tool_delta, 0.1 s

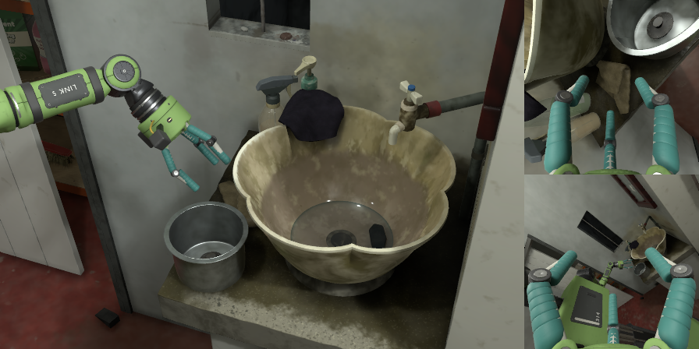R -167 295 217, 38 7 92, 87 32 -38, 102. L -125 800 916, 65 71 -29, -67 35 -65, 76. Camera 912, -3 67 75, 100 4 0

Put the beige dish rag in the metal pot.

R500500500 L497499520
